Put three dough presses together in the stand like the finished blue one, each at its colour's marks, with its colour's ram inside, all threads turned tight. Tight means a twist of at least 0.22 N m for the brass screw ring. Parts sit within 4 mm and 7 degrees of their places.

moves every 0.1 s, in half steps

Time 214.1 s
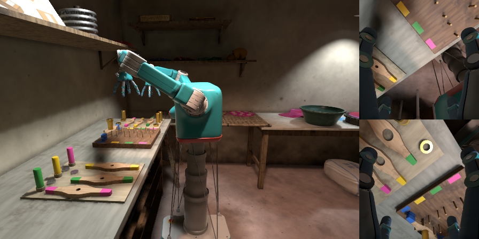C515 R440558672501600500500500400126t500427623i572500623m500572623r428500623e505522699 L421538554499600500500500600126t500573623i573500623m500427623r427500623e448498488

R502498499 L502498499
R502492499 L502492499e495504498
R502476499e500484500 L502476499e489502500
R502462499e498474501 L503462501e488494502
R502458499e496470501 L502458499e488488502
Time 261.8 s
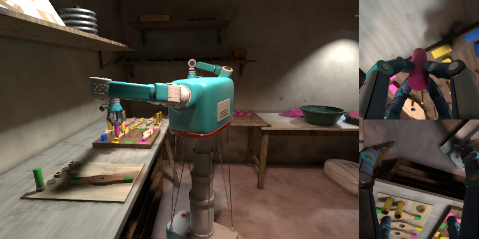C515 R527549691501600500446500416126t500427623i572500623m500572623r428500623e595515680 L406582547500600499401500483021t500517622i517500622m500483622r483500621e413522475

L570488579
L570490579
L573490581e496492586
L570490579e502492590
L570488579
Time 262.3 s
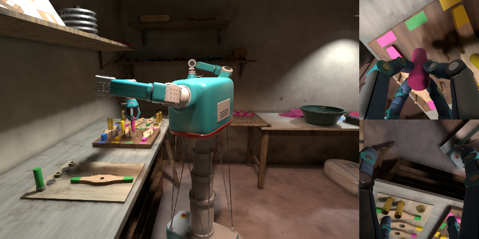C515 R527549692501600500446500416126t500427623i572500623m500572623r428500623e595515680 L426580570500600499401500483021t500517622i517500622m500483622r483500621e411522499

L570488579
L570490579
L568494574
L550512552
L527526529
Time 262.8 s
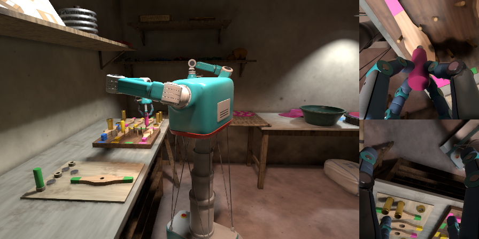C515 R527549692501600500446500416126t500427623i572500623m500572623r428500623e595515680 L443580590500600499401500483021t500517622i517500622m500483622r483500621e416522523

L510520509
L503506501
L502498499
hold
L500500500
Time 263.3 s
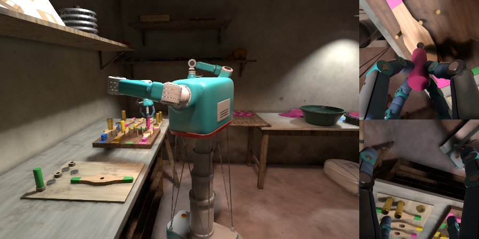C515 R527549691501600500446500416126t500427623i572500623m500572623r428500623e595515680 L444583591500600499401500483021t500517622i517500622m500483622r483500621e417524525

L497512499502500499500
L499524498
L499526498
L500522500
L500518500502500499500
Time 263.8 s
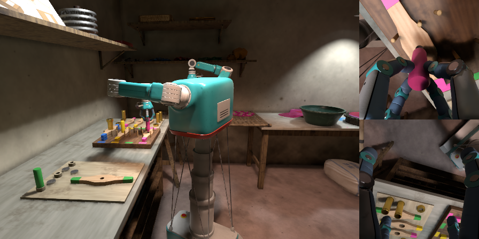C515 R527549691501600500446500416126t500427623i572500623m500572623r428500623e595515680 L444589591500600500401500483021t500517622i517500622m500483622r483500621e416528524

L501516497
L501516497
L502514499
L502512499
L502512499
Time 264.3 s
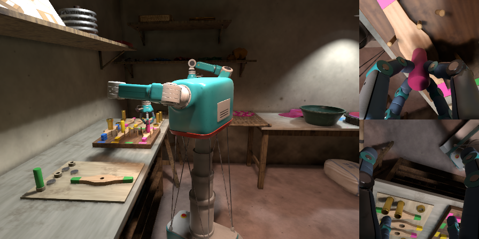C515 R527549692501600500446500416126t500427623i572500623m500572623r428500623e595515680 L444594591501600501401501483021t500517622i517500622m500483622r483500621e416530524

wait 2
Lt500486493i481500490m500520489r518500490
hold
Lt500489495i485500493m500515492r514500493
Lt500496498i495500498m500505498r505500498
Lt500501500i501500500m500499500r499500500
Lt500502500i502500500m500498500r498500500
Lt500503500i503500500m500497500r497500500
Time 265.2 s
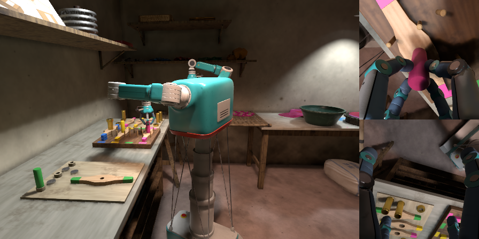C515 R527549691501600500446500416126t500427623i572500623m500572623r428500623e595515680 L444594591501600501401501483026t500519622i519500622m500480622r480500622e416531524

Lt500504500i504500500m500496500r496500500
Lt500507500i507500500m500493500r493500500
Li506500501m500494501r494500501
Lt500504501i505500501
Lt500502501
hold
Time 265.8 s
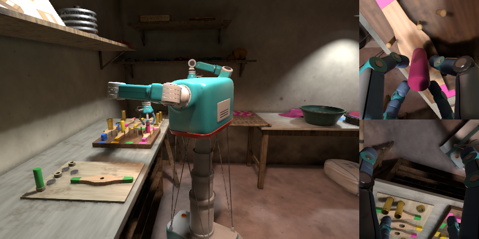C515 R527549691501600500446500416126t500427623i572500623m500572623r428500623e595515680 L444595591501600501401501483041t500527623i527500623m500473623r473500623e416531524

Lm500499500
L500494500r499500500
L499474498498502501500
L499452490t500504500i504500500m500496500r495500500
L492448460498508501500t500512500i513500500m500488500r487500500
L485460427498514501500t500520499i520500500m500480500r480500500
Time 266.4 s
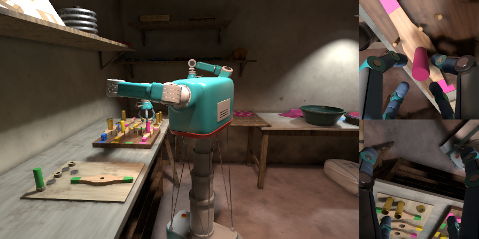C515 R527549692501600500446500416126t500427623i572500623m500572623r428500623e595515680 L443587588500600500401500486050t500532623i531500623m500469623r468500623e415526521

L480484405500518500500t500523500i524500500m500476500r476500500
L478508400500520500500r483500500
L478518400500520500500
L478518400500520500500
L479516397500520500500
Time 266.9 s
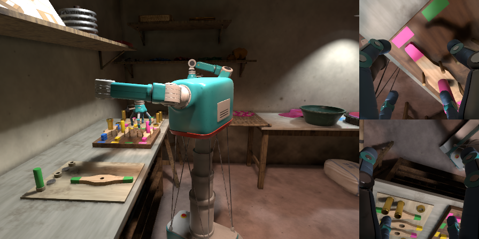C515 R527549692501600500446500416126t500427623i572500623m500572623r428500623e595515680 L437588561500600500400500505096t500555624i554500623m500445623r446500623e410526494

L479516397500520500500r499500500e510494390
Re500500500 L478518400500522500500e518490394
L478518400498522501500
L478518400498520501500
L478518400499520498500
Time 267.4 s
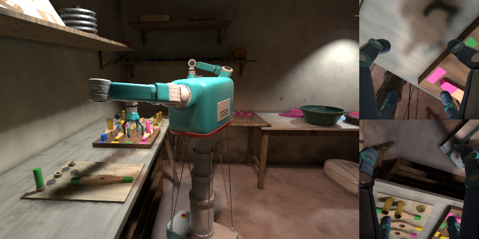C515 R527549691501600500446500416126t500427623i572500623m500572623r428500623e595515680 L430594533500600500403500524096t500555624i555500623m500445623r445500623e417524464

L478516400500520500500
L478516400500520500500
L477518398500520500500
L478518400500520500500
L478518400500520500500
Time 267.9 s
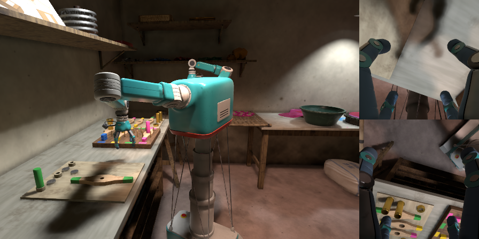C515 R527549691501600500446500416126t500427623i572500623m500572623r428500623e595515680 L424599505500600500409500542096t500555624i555500623m500445623r445500623e435518439

L478516400500522500500
L477516398500522500500
L478518400500520500500
L478518400500520500500
L475516399500522500500
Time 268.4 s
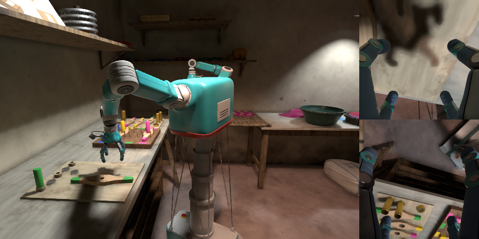C515 R527549691501600500446500416126t500427623i572500623m500572623r428500623e595515680 L418605477501600500419501559096t500555624i555500623m500445623r445500623e452509429

L475518399500522500500e535488486
L478518402499520503500
L483512421501518502500
L488508441500512500500
L491504469498506501500
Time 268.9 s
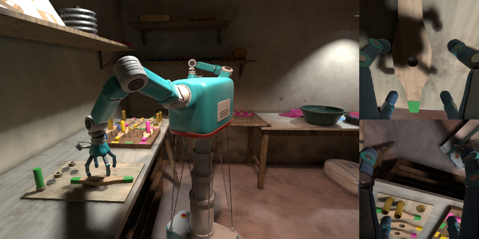C515 R527549691501600500446500416126t500427623i572500623m500572623r428500623e595515680 L412610453500600500430500572096t500555624i555500623m500445623r445500623e459507427

hold
hold
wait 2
L502498499
hold
L503500501
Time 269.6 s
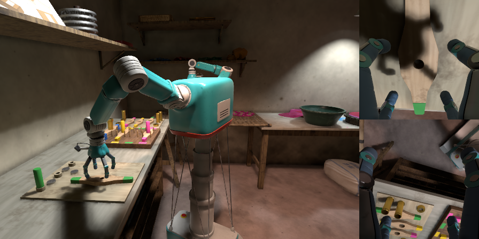C515 R527549691501600500446500416126t500427623i572500623m500572623r428500623e595515680 L412610452500600499431500572096t500555624i555500623m500445623r445500623e459507427

hold
hold
hold
L503516497502498499500
L505534496
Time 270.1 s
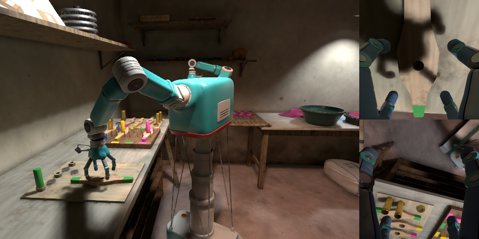C515 R527549691501600500446500416126t500427623i572500623m500572623r428500623e595515680 L413613452500600500430500572096t500555624i555500623m500445623r445500623e458507427

L503540497502498499500
L501536497
L502522499
hold
hold
hold
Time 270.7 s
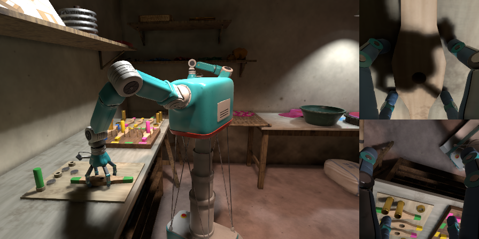C515 R527549691501600500446500416126t500427623i572500623m500572623r428500623e595515680 L413619452500600501430500571096t500555624i555500623m500445623r445500623e453510428

hold
hold
L500496500
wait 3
L499498498t500491500i492500500m500508500r508500500
Lt500488500i488500500m500512500r512500500
Li488500500m500512500r512500500
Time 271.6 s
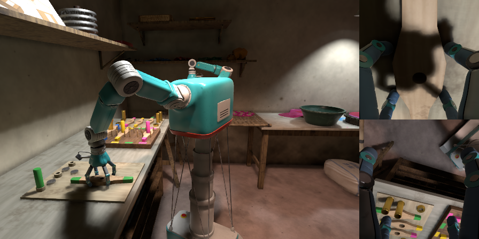C515 R527549691501600500446500416126t500427623i572500623m500572623r428500623e595515680 L413619452500600501430500571083t500548624i549500623m500451623r451500623e453510428

Lt500498500i495500500m500505500r505500500
Lt500503500i494500500m500506500r506500500
Lt500492499i480500497m500521497r520500497
Lt500480496i467500491m500533491r533500491
Lt500477495i465500489m500535489r537500488
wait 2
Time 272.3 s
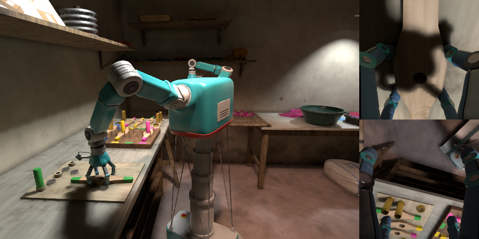C515 R527549691501600500446500416126t500427623i572500623m500572623r428500623e595515680 L413619452500600501430500571076t500546623i544500623m500456623r455500623e453510428

L501484502i466501490r536501489
L501460504500498500500i466501490
L502440523500492500500
L504434554500484500500t500479496i467501490m500533490r535501490
L505446581499478498500i467501490r535501490
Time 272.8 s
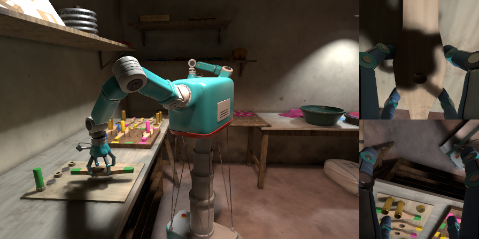C515 R527549691501600500446500416126t500427623i572500623m500572623r428500623e595515680 L413609457500600501425500566076t500545623i544500623m500456623r455500623e458507427

L506468597499472498500i467501490r535501490
L507484604500468500500i467502490r535502490
L507486606500468500500i467502490r535502490
L507486606500468500500i467502490r535502490
L507486606500468500500i467502490m499533490r535502490
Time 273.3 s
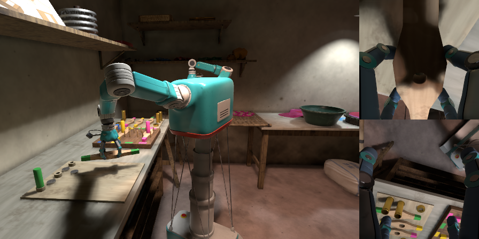C515 R527549691501600500446500416126t500427623i572500623m500572623r428500623e595515680 L415603486500600500410500543076t500545623i544500623m500456623r455500623e446513431

L507486606500468500500i467502490m499533490r535502490
L509486605500468500500i467502490m499533490r535502490e429532557
L509486605500466500500i467502490m499533490r535502490e428528567
L507486606500466500500i467502490m499533490r535502490e431528575
L507488604500468500500i467503490m499533490r535503490e436528584
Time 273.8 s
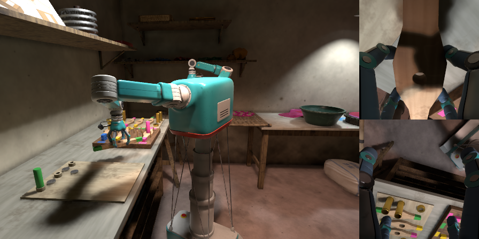C515 R527549691501600500446500416126t500427623i572500623m500572623r428500623e595515680 L416600515500600500401500513076t500545623i544500623m500456623r455500623e426522448

L508486603500468500500i467503490m499533490r535503490
L509484605500468500500t500480496i467503490m499533490r535503490
L508484607500468500500i467503490m499533490r535503490
L507486606500468500500i467503490m499533490r535503490
L508486603501468502500i467503490m499533490r535503489
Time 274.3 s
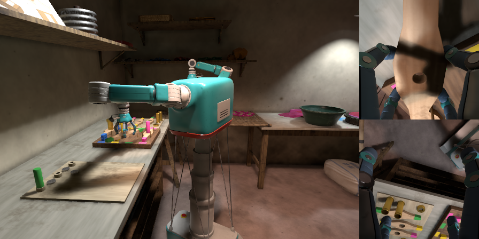C515 R527549691501600500446500416126t500427623i572500623m500572623r428500623e595515680 L418597545500600500401500483076t500546623i544500623m500456623r455500623e413528474

L508486603501468502500i467503490m499533490r535503489
L507486606500468500500i467504490m499533490r535504490
L507486606500468500500i467504490m499533490r535504490e498502604
L508486603501468502500i467504490m499533490r535504489e505496604
L509486605501468502500i467504490m499533490r535504489
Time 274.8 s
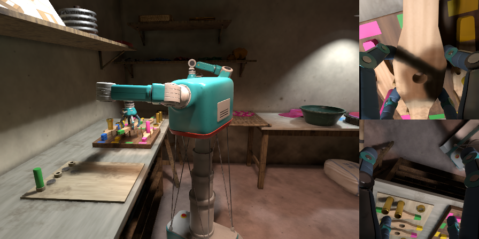C515 R527549692501600500446500416126t500427623i572500623m500572623r428500623e595515680 L420593574500600499411500454076t500546623i544500623m500456623r455500623e411530503

L509486605500470500500i467504490m499533490r535504489
L507496587502474499500i467504490m499533490r535504489
L504518554503484501500t500479496i467504490m499533490r535504489
L502524525501492502500i467504490m498533490r535504489
L502512506i467504490m498533490r535504489
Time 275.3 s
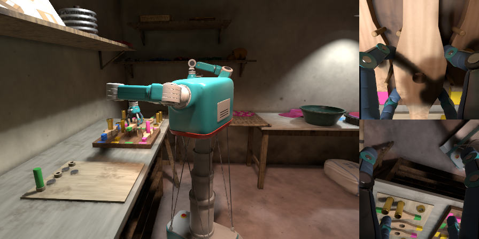C515 R527549691501600500446500416126t500427623i572500623m500572623r428500623e595515680 L421596594500600500422500437076t500545623i544500623m500456623r455500623e415533522

Li467504490m498533490r535504489
Li467505490m498533490r535504489
Li467505490m498532490r535505489
Li467505490m498532490r535505489
L502500499i467505490m498532490r535505489
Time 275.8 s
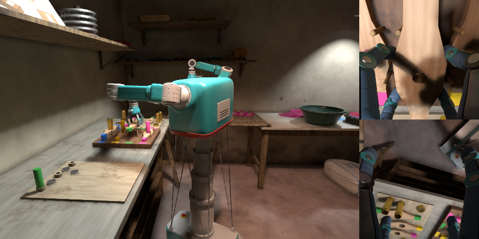C515 R527549691501600500446500416126t500427623i572500623m500572623r428500623e595515680 L421596594500600500423500437076t500545623i544500623m500456623r455500623e415533522

L504510499503498501500i467505490m498532491r535505489
L506522498503496503500i467505490m498532491r535505489
L504524499i467505490m498532491r535505489
L503520501i467505490m498532491r535505489
L500522500i467505490m498532491r535505489
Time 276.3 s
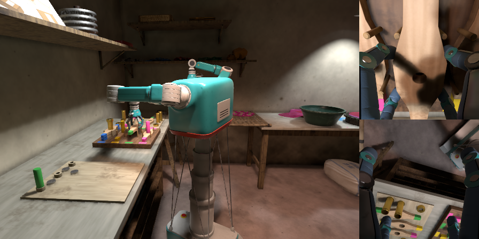C515 R527549691501600500446500416126t500427623i572500623m500572623r428500623e595515680 L422602594498600501424500435076t500545623i544500623m500456623r455500623e415536522

L499528498i467505490m498532491r535505489
L502536499i467505490m498531491r535505489
L502542499i467505490m498531491r535505489
L502532499i467505490m498531491r535505489
L502518499t500478495i468505490m498531491r535505489
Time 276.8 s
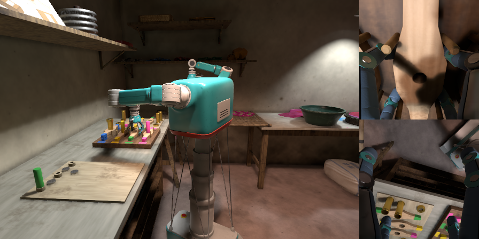C515 R527549692501600500446500416126t500427623i572500623m500572623r428500623e595515680 L422612594498600501424499435076t500545623i544500623m500456623r455500623e416541523

Li468506490m498531491r535505489
Li468506490m498531491r535505489
Li468506490m498531491r535506489
Lt500479496i468506491m498531492r535506490
L502496499i468506491m498530492r535506490
Li468506491m498530492r535506490
L500498500t500478496i468506491m498530492r535506489
Li468506491m498530492r535506489
Li468506491m498530492r535506489
Li468506491m498530492r535506489
